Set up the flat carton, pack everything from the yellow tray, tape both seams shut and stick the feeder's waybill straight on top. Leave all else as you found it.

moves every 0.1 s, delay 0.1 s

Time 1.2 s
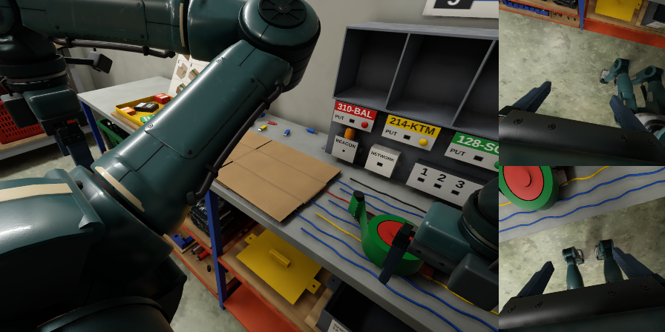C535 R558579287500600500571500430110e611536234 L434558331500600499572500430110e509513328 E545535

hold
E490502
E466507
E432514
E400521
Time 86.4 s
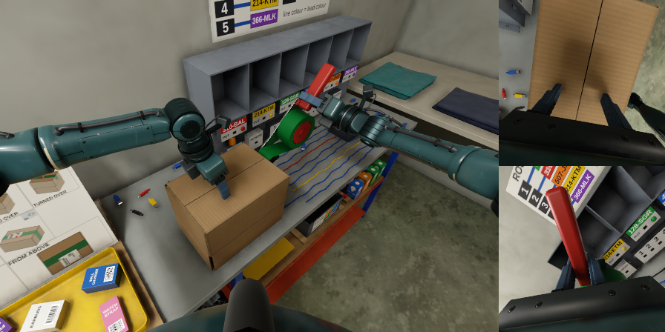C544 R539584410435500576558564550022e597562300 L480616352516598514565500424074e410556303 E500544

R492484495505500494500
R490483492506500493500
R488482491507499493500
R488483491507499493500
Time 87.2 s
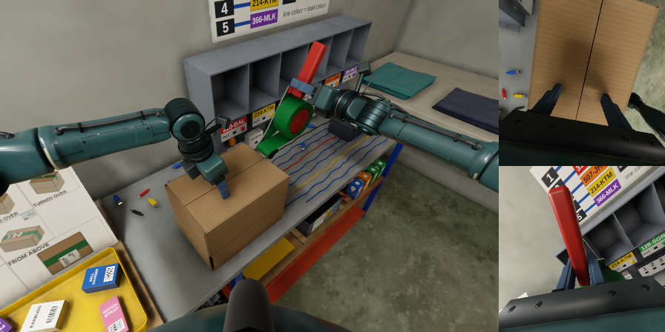C544 R530571402435500576569541559022e603561296 L480616352516598514565500424074e410556303 E500544

R483493487507499492500
R483492487508500492500
R483492487508500492500
R484492487507500492500
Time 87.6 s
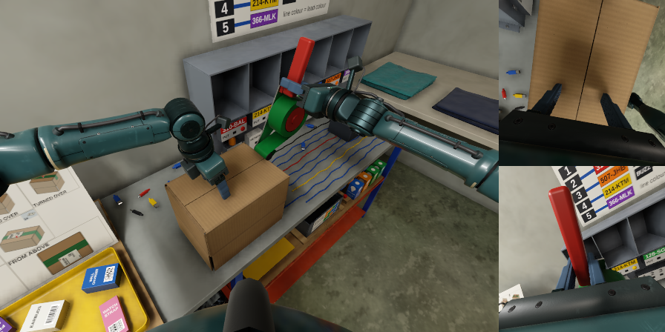C544 R523568396435500576574525563022e603565294 L480616352516598514565500424074e410556303 E500544

R484491487507500492500
R484493488507499493500
R490496493505499496500
R496498498
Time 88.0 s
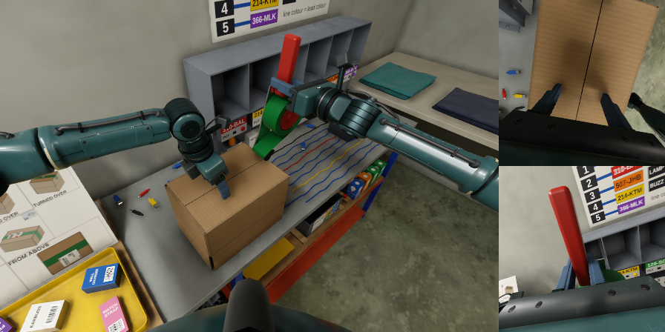C544 R516565391435499576575510565022e603568293 L480616352516598514565500424074e410556303 E500544

hold
R500500501500500499500
hold
R500500501
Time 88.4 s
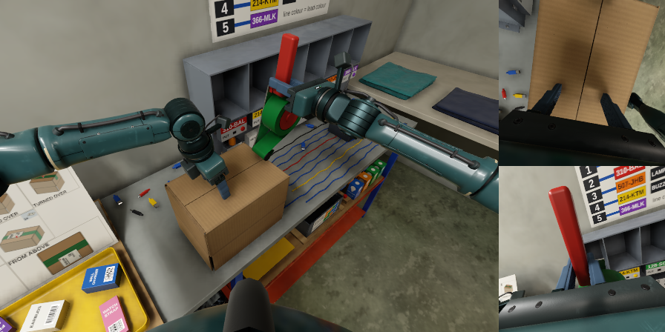C544 R516565390435500576575509565022e603568293 L480616352516598514565500424074e410556303 E500544

hold
R500502501
R500505501
R500506501
R499505501
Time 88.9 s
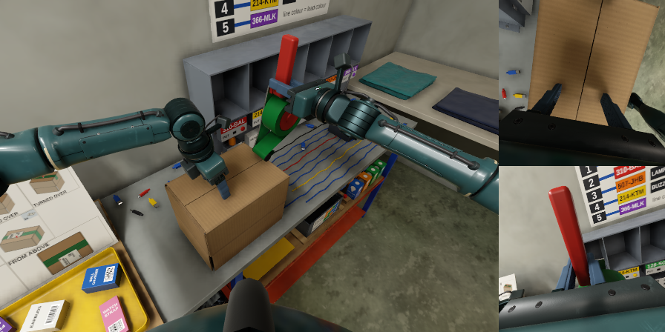C544 R516566390435500576575509565022e603569293 L480616352516598514565500424074e410556303 E500544

R500500501
hold
hold
hold
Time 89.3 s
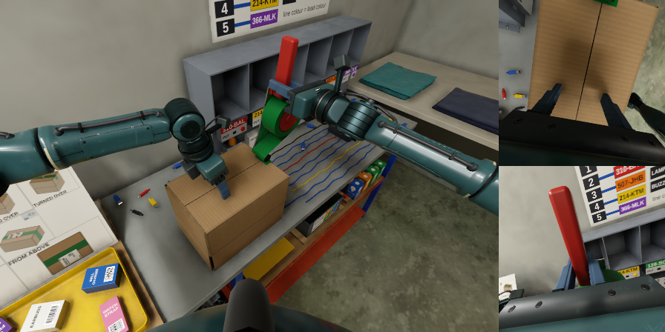C544 R516566390435500576575509565022e603569293 L480616352516598514565500424074e410556303 E500544

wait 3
R498500500501500499500
R496500499502500498500
R495501498502500498500
R496501498502500498500
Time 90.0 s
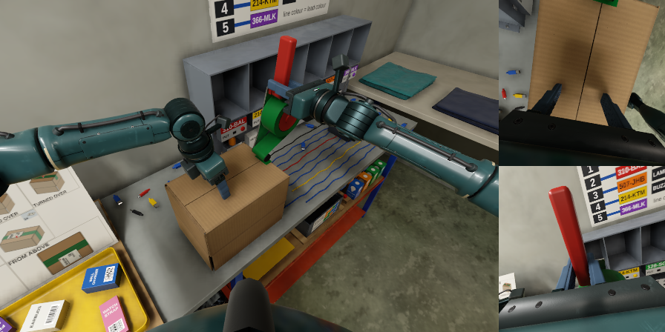C544 R515565390435500576576507565022e602569293 L480616352516598514565500424074e410556303 E500544

R496502498502500497500
R496502498502500497500
R496503498502500497500
R496503497502500497500
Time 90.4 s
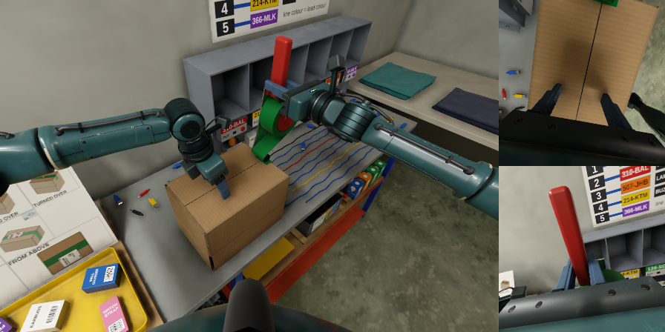C544 R513565388435500576576502565022e602570293 L480616352516598514565500424074e410556303 E500544

R493504495502500497500
R490504493
R487504490501500498500
R486504489502500497500
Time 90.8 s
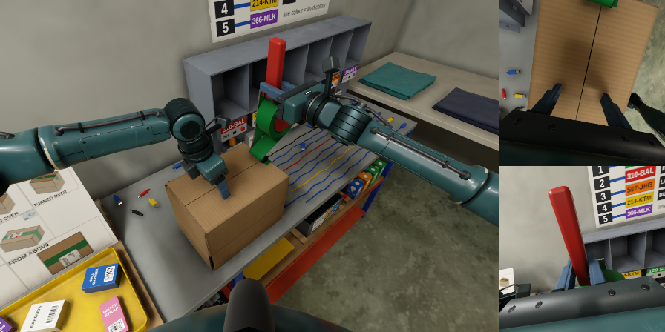C544 R510565385435499576576498565022e601573292 L480616352516598514565500424074e410556303 E500544

R485504489
R485504489501500498500
R485504489501500498500
R485504489501500498500
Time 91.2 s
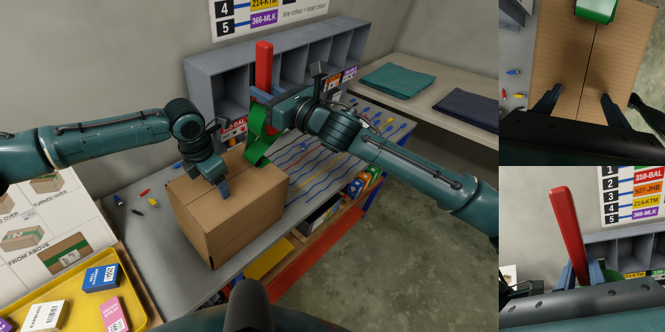C544 R504564380435499576576494565022e598576292 L480616352516598514565500424074e410556303 E500544

R485504489501500498500
R486504490501500498500
R491504494
R496504498
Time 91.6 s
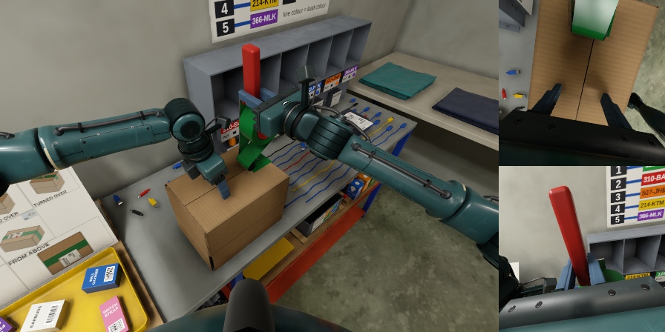C544 R499564375435499576576491565022e596579292 L480616352516598514565500424074e410556303 E500544

hold
hold
L497495501499508500482
L493490502499516500500
L489490504500524499500
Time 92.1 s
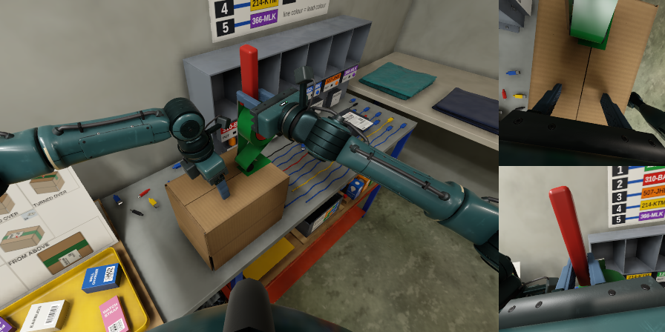C544 R498564375435500576576491565022e595579292 L479614352517598512559500419068e409555302 E500544

L486496503500530500500
L485499504500533500500
L485499504500533500500
L485500504500533499500
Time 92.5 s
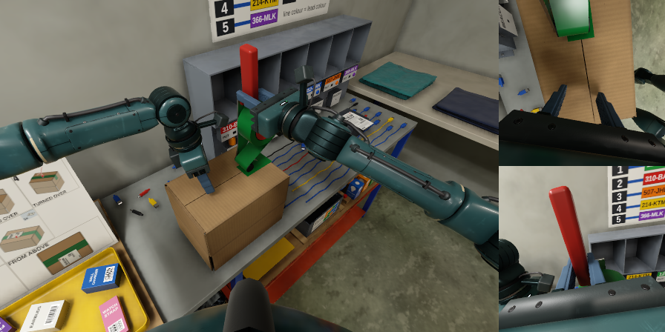C544 R498564375435500576576491565022e595579292 L474613353520598504520499402056e407554301 E500544

L485500504500533499500
L485500504500533500500e502495502
L485500504500533500500
L484500504500534500500
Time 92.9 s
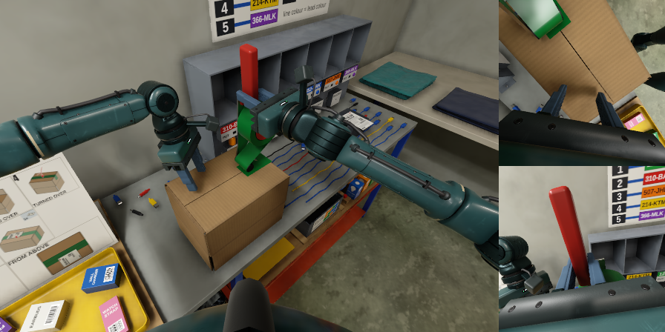C544 R498564375435500576576491565022e595579292 L467612354520598493472499404056e408553302 E500544

L484500504500533500500
L485501504500531500500
L488504503500527499500
L493508502500516500500
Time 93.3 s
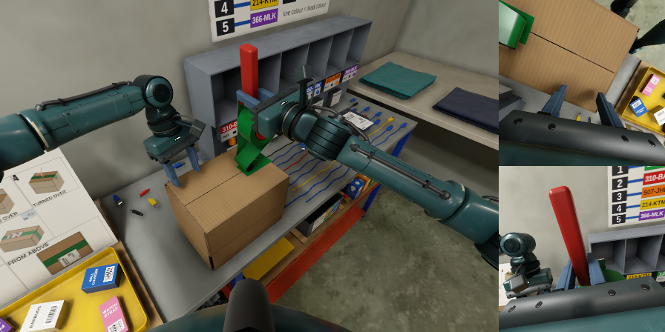C544 R498564375435500576576491565022e595579292 L461613356516598484432499427056e410553303 E500544

L496512501
L499514501
L500513500
L500513500500500500500
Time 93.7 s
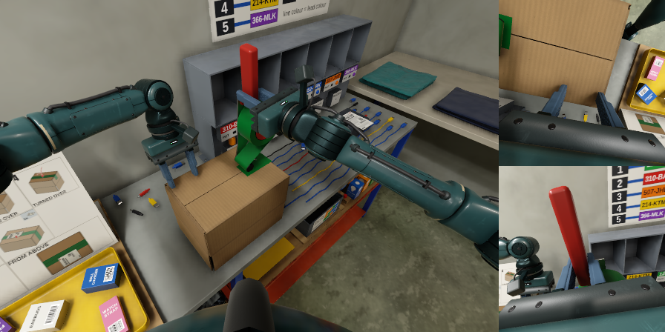C544 R498564375435499576576491565022e595579292 L459616356514598483426499433055e411555303 E500544

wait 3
L500511500
L500510500
L500509500
hold
hold
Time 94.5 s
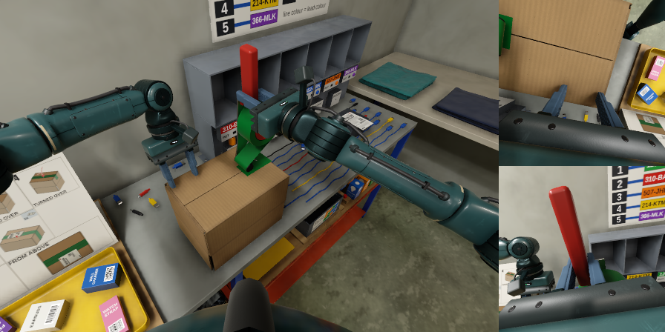C544 R498564375435499576576491565022e595579292 L459616357514598484426500433055e411555304 E500544

R493506496503500495500 L500508500
R487508490507500491500
R483510487508500489500
R483512488508500489500
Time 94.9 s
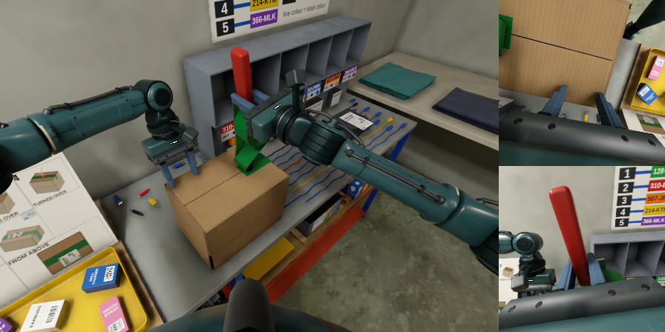C544 R493564371435499576574479564022e593580293 L459616357514598484426500433055e411555304 E500544

R483513488507500489500 L500509500
R484514489507500490500
R484515488507500490500
R484515488507500490500
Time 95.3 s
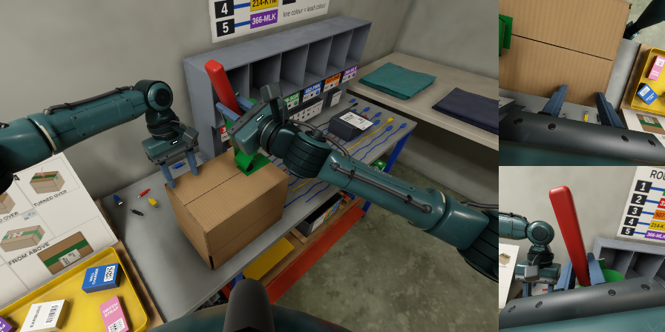C544 R487565366435499576570462560022e591581293 L459616357514598484426500433055e411555304 E500544

R483515488506500490500
R483514489506501491500
R484514489506500491500
R485515488506500492500
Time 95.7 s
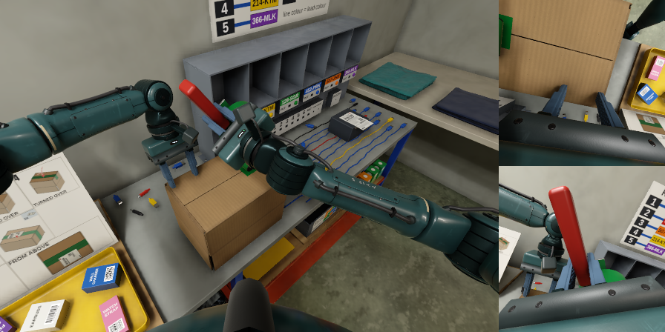C544 R479569359435499576562442553022e586584294 L459616357514598484426500433055e411555304 E500544

R486516489505500492500
R486518490505500492500e491504500
R487519491505500492500e491504500
R487520490506500492500e491506499
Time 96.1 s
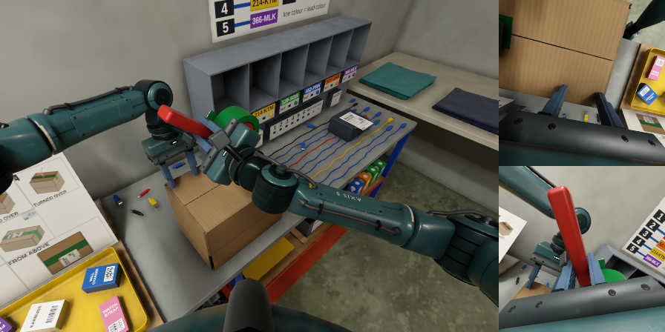C544 R473574354435499576554429545022e582585294 L459616357514598484426500433055e411555304 E500544

R486520490506500492500
R486520491505500492500
R487519491505500492500
R487519490505500492500
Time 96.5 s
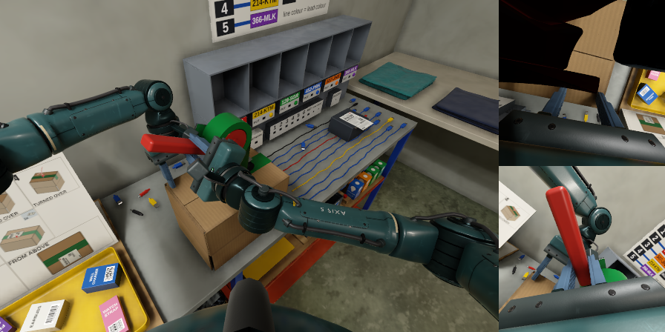C544 R468580350435499576544418537022e579587294 L459616357514598484426500433055e411555304 E500544

R486518489506500492500
R485516489505500493500
R482511486504500495500
R479507483502500498500
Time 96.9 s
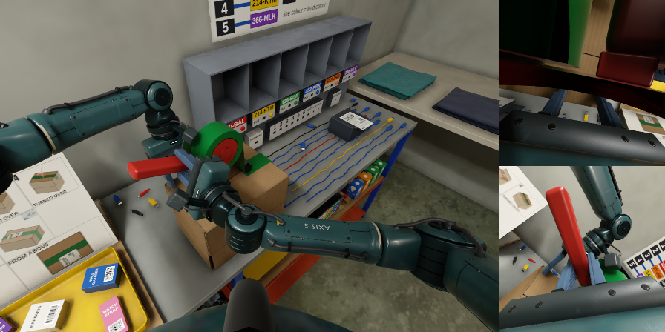C544 R463586344435500576533410528023e574589294 L459616357514598484426500433055e411555304 E500544

R475503480
R473502478499500500500e474506497
R472501477e473505497
R472501478e473507495
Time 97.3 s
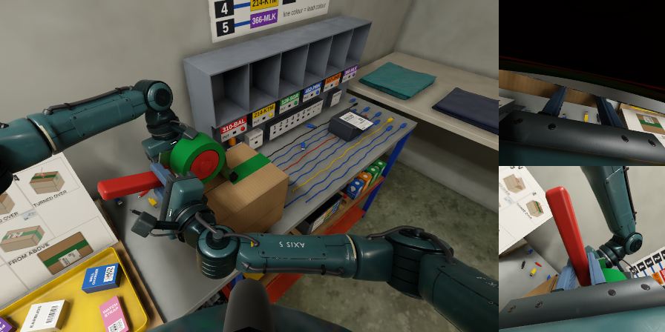C544 R451588334435500576531409527022e562593292 L459616357514598484426500433055e411555304 E500544

R472501478e472508493
R473501478e472507492
R472501477e472506491
R472501478499499502500e472505490
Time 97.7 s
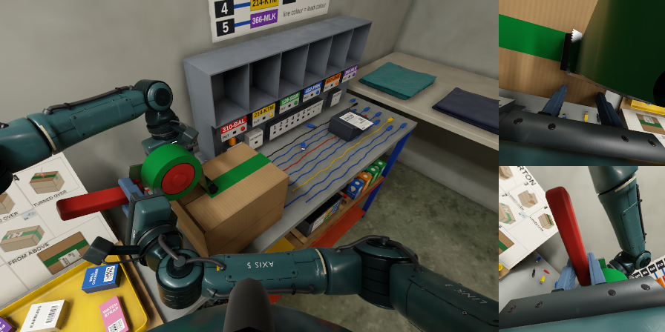C544 R439588324435500576531409526022e549595289 L459616357514598484426500433055e411555304 E500544

R472501478e472504488
R474502479499500501500e473503488
R479503482499500500500
R484505487500500499500
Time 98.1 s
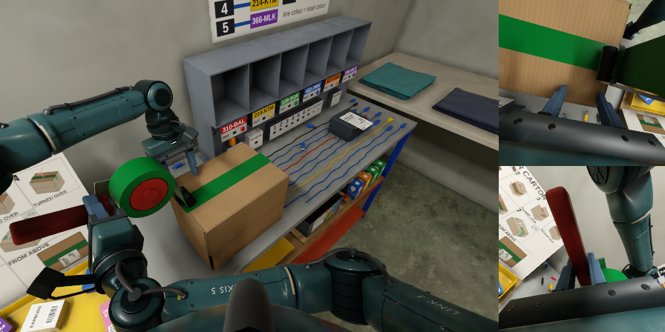C544 R428588315435500576530408526022e538597285 L459616357514598484426500433055e411555304 E500544

R487506490501500498500
R487506491501500498500
R488506491503500498500
R488505491504500497500
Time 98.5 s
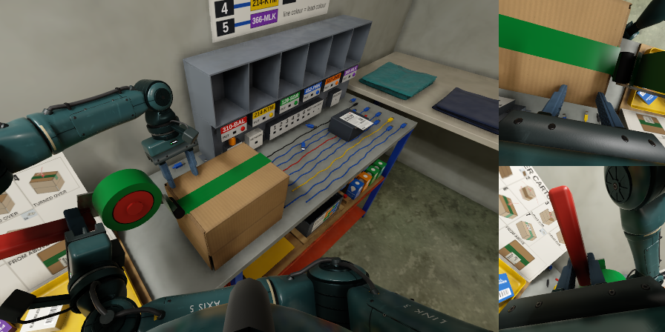C544 R423591311435501576528407525022e534597282 L459616357514598484426500433055e411555304 E500544

R492508494503500496500
R495510497503499496500
R498513499503500496500
R499512500503500496500
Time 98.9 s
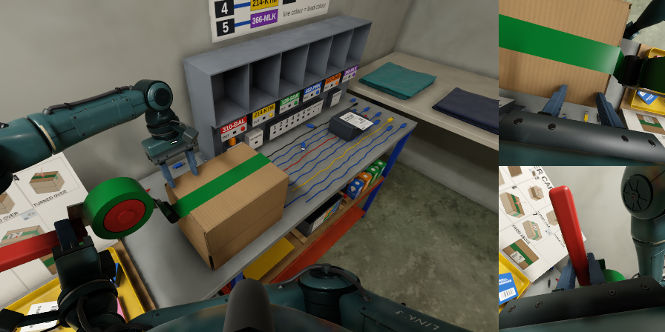C544 R420595308435500576524405521022e530597280 L459616357514598484426500433055e411555303 E500544

R499508500
hold
R500500501501500499500
hold
hold
